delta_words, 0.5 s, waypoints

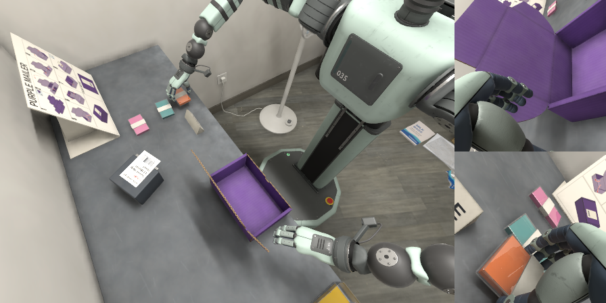R -195 688 675, -4 100 -2, -80 -4 -59, 53, tips 13 7 105, 18 73 106, 3 73 106, -11 73 102. L 168 576 84, -19 98 8, 91 20 -37, 75, tips 12 5 104, 18 -83 105, 3 -83 105, -11 -83 102. Base. Camera 1510, 0 86 50, 100 0 0

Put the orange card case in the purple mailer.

R up 70 cw 1 close 15t500514499i500493500m500495500r500497500 L right 1 tipaway 0 close 1t500500500i500501500m500500500r500501500 B500501500
